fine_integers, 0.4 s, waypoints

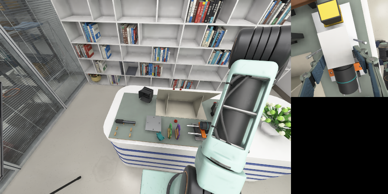R 428 -287 138, 0 -17 -99, -100 0 0, 70. Base. Camera 0 144 787, 69 7 -72, 11 -99 0
42807,-28698,13788,21350,-21264,1845,7046,0,0,0

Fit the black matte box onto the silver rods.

42908,-28522,21236,21892,-20747,1914,7345,-5,-13,0
